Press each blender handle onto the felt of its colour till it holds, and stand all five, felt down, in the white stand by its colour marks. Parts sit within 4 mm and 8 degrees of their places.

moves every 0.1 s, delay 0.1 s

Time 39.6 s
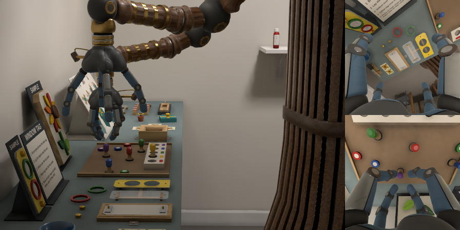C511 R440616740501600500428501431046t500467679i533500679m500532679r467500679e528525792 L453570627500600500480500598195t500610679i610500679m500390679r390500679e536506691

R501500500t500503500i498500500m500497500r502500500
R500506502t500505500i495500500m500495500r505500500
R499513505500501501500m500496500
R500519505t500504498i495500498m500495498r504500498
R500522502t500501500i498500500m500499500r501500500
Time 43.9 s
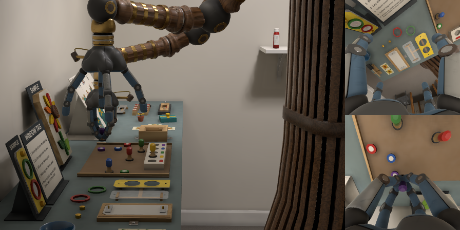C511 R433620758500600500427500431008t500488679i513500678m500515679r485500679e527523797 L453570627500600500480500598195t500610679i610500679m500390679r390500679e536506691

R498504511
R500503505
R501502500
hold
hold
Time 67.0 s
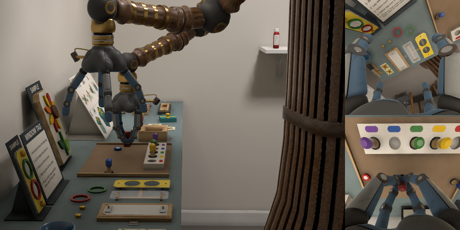C511 R459620748500600500428500431008t500486678i513500678m500514679r485500679e531515815 L453570627500600500480500598195t500610679i610500679m500390679r390500679e536506691

R496497550
R497500546
R497502541
R498503531
R499504523
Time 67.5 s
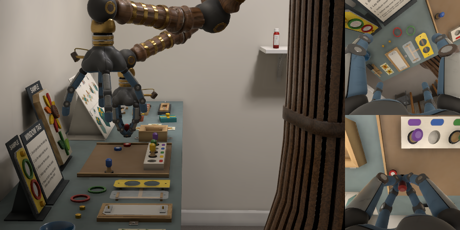C511 R456620776500600500428500431008t500486678i513500678m500514679r485500679e537508828 L453570627500600500480500598195t500610679i610500679m500390679r390500679e536506691

R500505513
R500504506
R501502501
hold
hold
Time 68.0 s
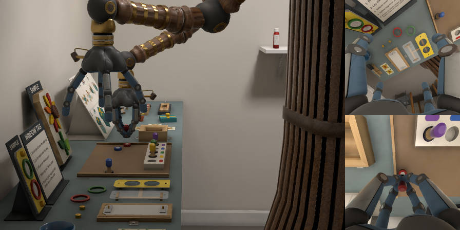C511 R455623781500600500428500431008t500486678i513500678m500514679r485500679e537508828 L453570627500600500480500598195t500610679i610500679m500390679r390500679e536506691

Rm498482489
hold
R501502499500500501500
R501508498
R501512498499500502500
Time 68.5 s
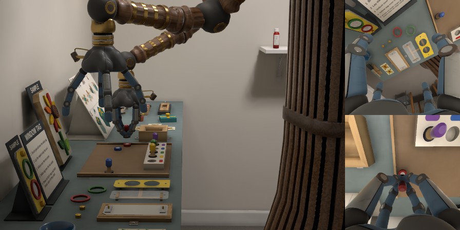C511 R455624781500600500428500431008t500486678i513500678m500514679r485500679e537508827 L453570627500600500480500598195t500610679i610500679m500390679r390500679e536506691

R501512499
R502511499
R502509499
R501506499
R501505499
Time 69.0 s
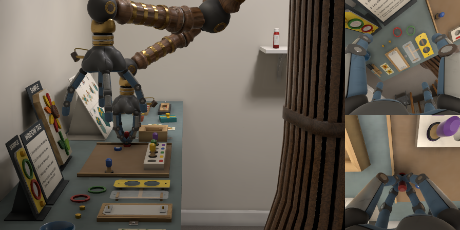C511 R455630781498600499428498431008t500486678i513500678m500514679r485500679e538510825 L453570627500600500480500598195t500610679i610500679m500390679r390500679e536506691

R501506499
hold
Rm500483490
hold
R502505500
R502501500e497498500
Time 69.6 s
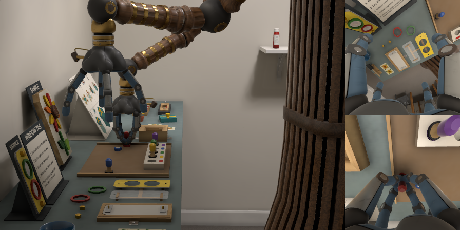C511 R455630781498600499428498431008t500486678i513500678m500514678r485500679e538511825 L454570627500600500480500598195t500610679i610500679m500390679r390500679e536506691

R502495500e497496503
R503484496
R505470490
R509465479
R513468466
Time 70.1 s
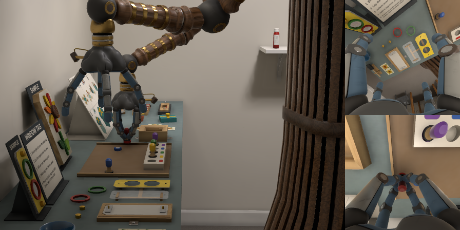C511 R456621778498600499428498431008t500486678i513500678m500514679r485500679e539508829 L453570627500600500480500598195t500610679i610500679m500390679r390500679e536506691

R516474455
R518481450
R518486449
R519489448
R519492448
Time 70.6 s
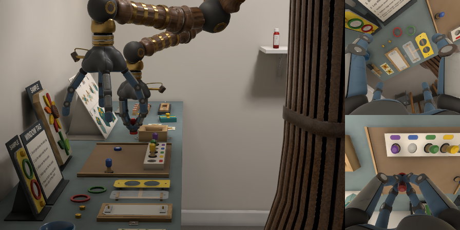C511 R466610753498600499428498431008t500486678i513500678m500514679r485500679e539512823 L453570627500600500479500598195t500610679i610500679m500390679r390500679e536506691

R520494448
R520495448
R520497447
R519500447
R519503448
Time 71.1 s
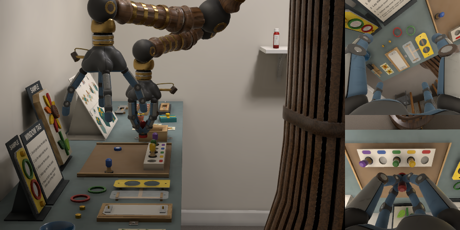C511 R477608725498600499428498431008t500486678i513500678m500514679r485500679e535521808 L453570627500600500480500598195t500610679i610500679m500390679r390500679e536506691

R516509456
R512517469
R507521483
R504520493
R501515499
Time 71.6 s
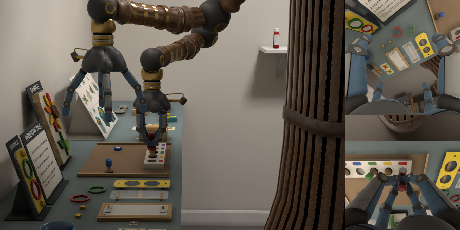C511 R483616707498600500427499431008t500486678i513500678m500514679r485500679e535527797 L453570627500600500480500598195t500610679i610500679m500390679r390500679e536506691

R501508500
R501503499
hold
hold
hold
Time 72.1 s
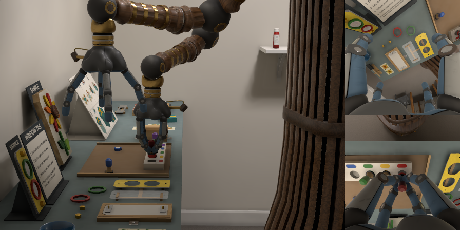C511 R483620707498600499428498431008t500486678i513500678m500514679r485500679e535527796 L453570627500600500480500598195t500610679i610500679m500390679r390500679e536506691

hold
hold
R501504500501500501500
R502508500
R502509499501500501500
R501508499
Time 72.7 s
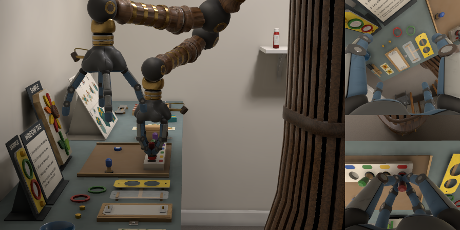C511 R483623708497600500428498431008t500486678i513500678m500514679r485500679e536528795 L453570627500600500480500598195t500610679i610500679m500390679r390500679e536506691

R501508499
R501508500
R501506499500500501500
R502504499
R502502499
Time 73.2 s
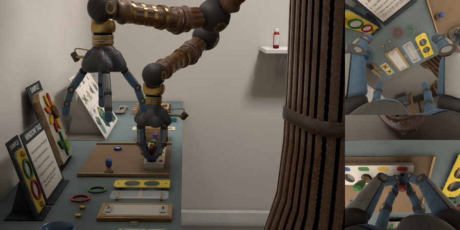C511 R483626707496600500428498431008t500486678i513500678m500514679r485500679e536528794 L453570627500600500480500598195t500610679i610500679m500390679r390500679e536506691

hold
R501501500
hold
Rt500508495i487500492m500487492r514500492
R501500500t500503499i495500498m500495498r505500498
Rt500499500i501500500m500501500r499500500
R501499500t500499500i501500500m500501500r499500500
Rt500498499i502500499m500502499r498500499
R501499499t500498499i502500499m500502499r498500499
R501498499t500494500i507500500m500506500r495500500
